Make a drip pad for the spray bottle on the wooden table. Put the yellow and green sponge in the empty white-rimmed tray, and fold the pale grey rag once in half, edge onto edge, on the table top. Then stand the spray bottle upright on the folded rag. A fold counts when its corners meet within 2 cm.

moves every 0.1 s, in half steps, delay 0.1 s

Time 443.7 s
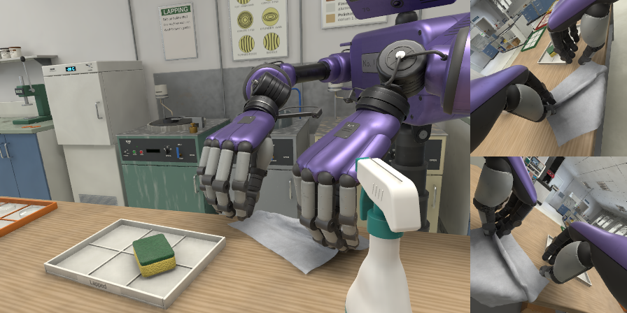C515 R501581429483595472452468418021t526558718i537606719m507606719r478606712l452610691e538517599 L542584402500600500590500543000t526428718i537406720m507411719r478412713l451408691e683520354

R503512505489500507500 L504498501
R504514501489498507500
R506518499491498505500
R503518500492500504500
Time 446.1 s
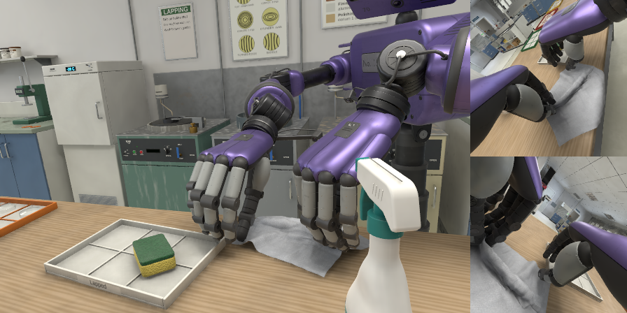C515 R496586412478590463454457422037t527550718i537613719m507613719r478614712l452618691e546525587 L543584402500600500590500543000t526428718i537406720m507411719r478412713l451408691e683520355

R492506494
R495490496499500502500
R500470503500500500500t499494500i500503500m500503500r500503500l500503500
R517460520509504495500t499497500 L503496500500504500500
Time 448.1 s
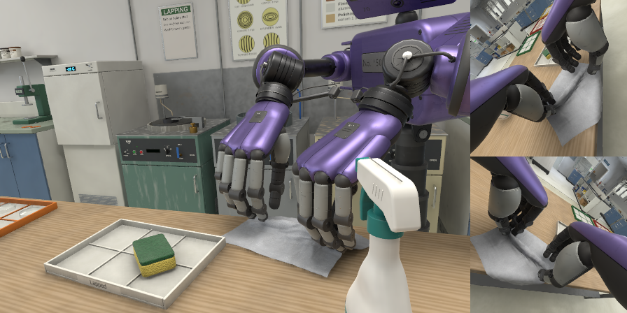C515 R515583434501600498439499421041t527549718i537616719m507616719r478616712l452620691e547508585 L542584402500600500594500535000t526428718i537406720m507411720r478412713l451408691e685523355

R507530504t500510498i500495499m500497499e503522497
R503526503t500499500i500501500m500499500
R503520503t500507498i500496499m500497499r500495500l500495500
R504514501t499493502i500502501m500500501r500500501l500499500
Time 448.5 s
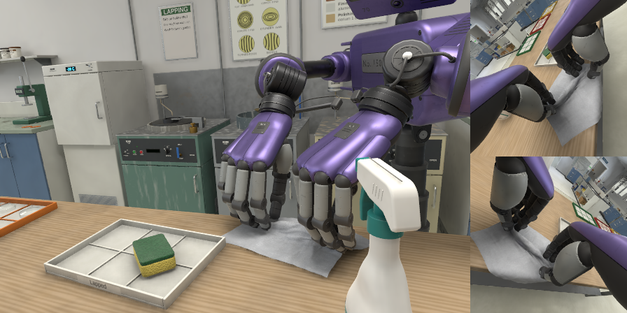C515 R516590434501600498438499422031t527556716i537613718m507613719r478614712l452618691e546510585 L542584402500600500594500535000t526428718i537406720m507411720r478412713l451408691e685524355

Ri500501501r500501500
Rt500492502m500502501
Rt500491502
Rt500490502i500502501
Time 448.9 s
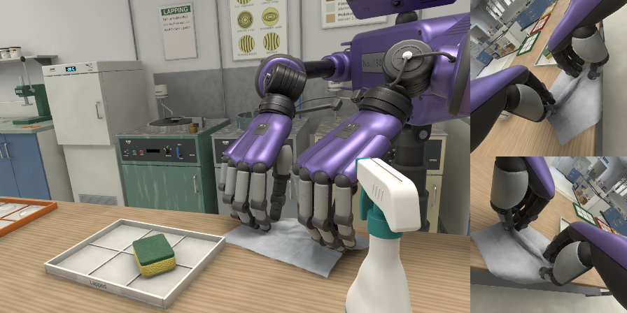C515 R516589434501600498438499422031t526555717i537612719m507613719r478615713l452618691e547511585 L542584402500600500594500535000t526428718i537406720m507411720r478412713l451408691e685524355

Rt500490502m500502501
Rt500499501i500496500m500496500r500496500l500494500
R505510507t500501501i500495500m500495500
R508510509t500502501i500494500m500495500r500496500l500494500
R506510508t500502501i500495500m500495500r500496500l500494500
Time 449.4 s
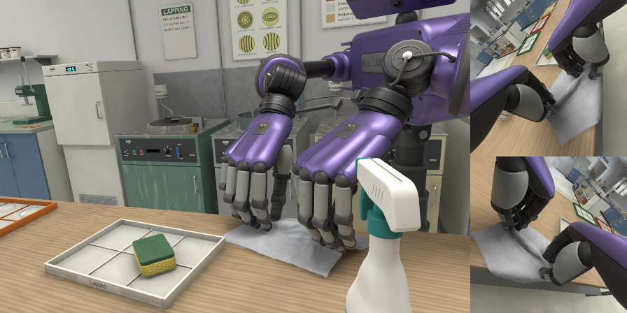C515 R517589435501600498438499422026t527557717i537608720m507609719r478611713l452612691e546510586 L543584402500600500594500535000t526428718i537406720m507411720r478412713l451408691e685524355

R506510508t500502501i500494500m500495500r500496500l500494500
R508510506t499502501i500494500m500495500r500496500l500494500
R508510506t499502501i500494500m500495500r500496500l500494500
R509510508t499503500i500494500m500495500r500496500l500494500
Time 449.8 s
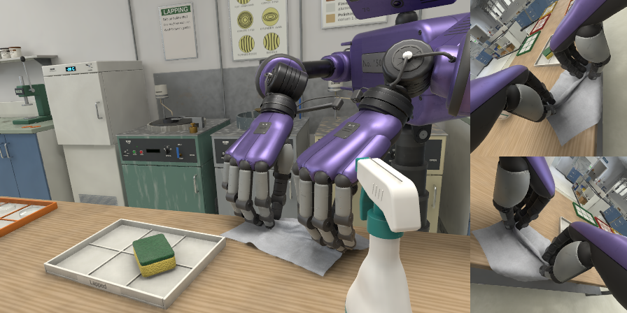C515 R518589436501600498438499422015t527562717i537602720m507604719r478607713l452605692e545510587 L542584402500600500594500535000t526428718i537406720m507411720r478412713l451408691e685524355

R508510509t499503500i500494500m500495500r500496500l500494500
R506510508t499503501i500494500m500495500r500495500l500494500
R506510508i500494500m500495500r500496500l500494500
Rt499502501i500493500m500495500r500495500l500494499
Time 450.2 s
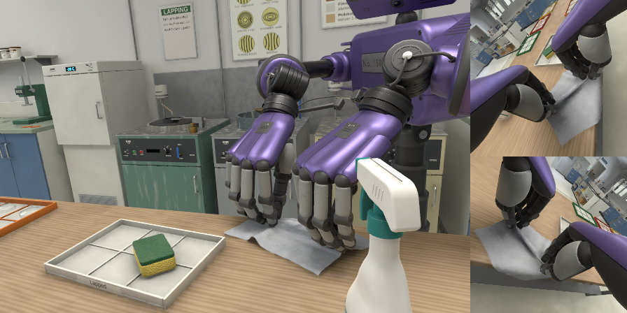C515 R518589437501600497438498422002t527568717i537595720m507597719r478601713l452597692e544510588 L542584402500600500594500535000t526428718i537406720m507411720r478412713l451408691e685524355

Rt499503500i500493499m500495500r500495500l500495499
Rt500504500m500495500r500495500
Rt499502500i500496499m500495500r500495500l500499500
Rt500505498i499493498m500499499r500492500
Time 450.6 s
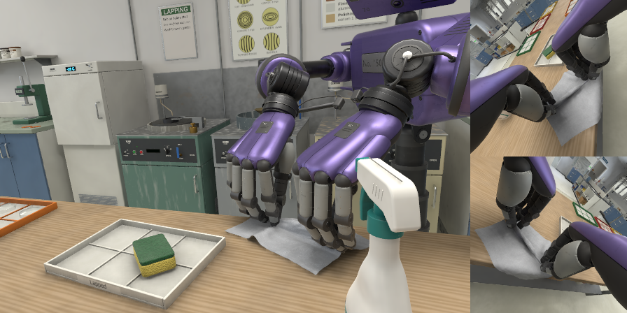C515 R519589437501600498438499422000t527571718i537592721m507590720r478594713l452592691e544510588 L543584402500600500594500535000t526428718i537406720m507411720r478412713l451408691e685524355

Rt501520493i498485495m500496497r500494500
Rt503533487i498478492m501492496
Rt504539484i498476490m501491496
hold
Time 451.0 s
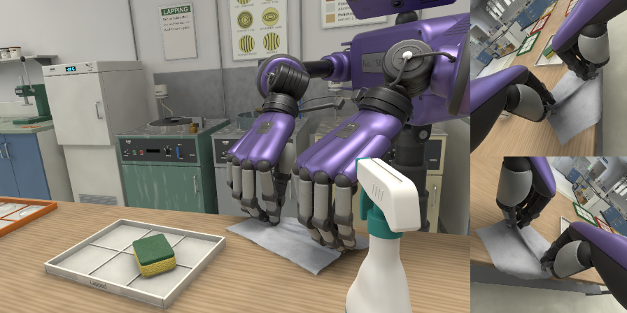C515 R519589437501600498438499422000t526574717i538589720m507589719r478588713l452592691e544510588 L542584402500600500594500535000t526428718i537406720m507411720r478412713l451408691e685524355

R503504503
R504492501t504534485
R504480501
R503470503
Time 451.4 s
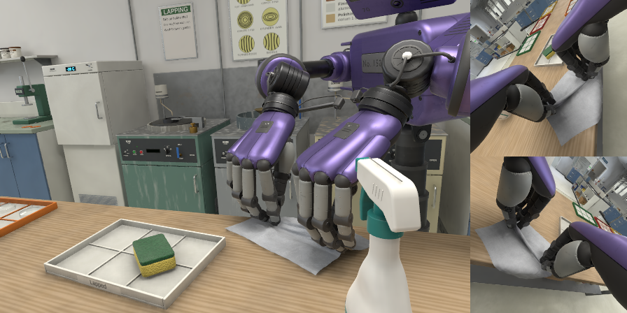C515 R519589437501600498438499422000t526576716i539590721m507589719r478588713l452592691e544510589 L542584402500600500594500535000t526428718i537406720m507411720r478412713l451408691e685524355

R503472503
R503484500
hold
hold
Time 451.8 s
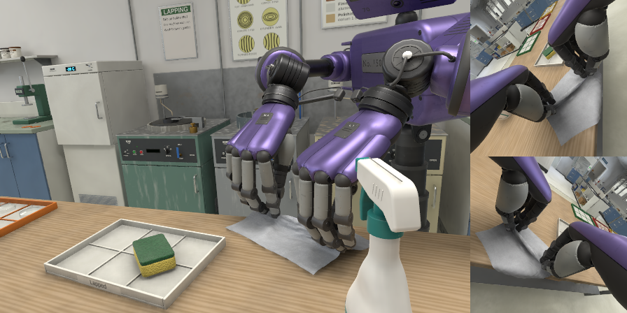C515 R519584437501600498438499422000t526576716i539590721m507589719r478588713l452592691e544508589 L542584402500600500594500535000t526428718i537406720m507411720r478412713l451408691e685524355

R503498503
hold
hold
hold
R503496503
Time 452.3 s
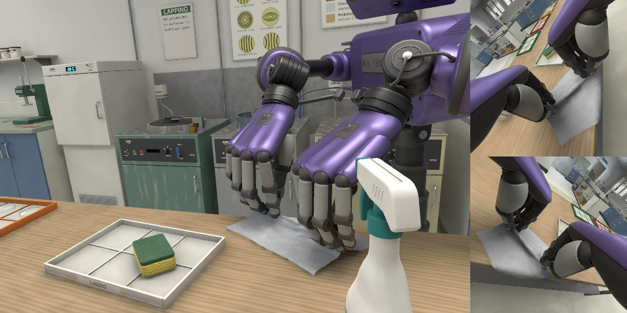C515 R519584437501600498438499422000t526576716i539590721m507589719r478588713l452592691e544508589 L542584402500600500594500535000t526428718i537406720m507411720r478412713l451408691e685524355

hold
hold
hold
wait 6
R504496498500498500500t504528488i496480492m500493496r500502500l500502500
